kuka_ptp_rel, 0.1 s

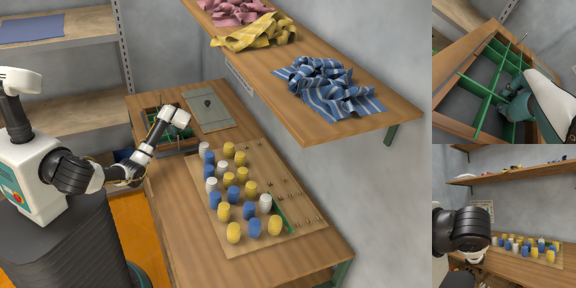R joints 46 -8 77 25 -87 -40, 635 -70 41, 7 10 -99, 64 76 12, 0, tips 15 38 124, 23 52 126, 7 53 125, -10 41 57, -21 38 54. Torso joints 320. Base. Camera -374 -944 1116, 64 40 -65, 53 -85 0

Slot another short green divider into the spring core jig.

GRIP(6.3)
SET_thumb({thumb_x 0.0, thumb_y -1.8, thumb_z 0.2})
SET_index({index_x -0.7, index_y 1.5, index_z 0.1})
SET_middle({middle_x -0.2, middle_y 1.6, middle_z 0.2})
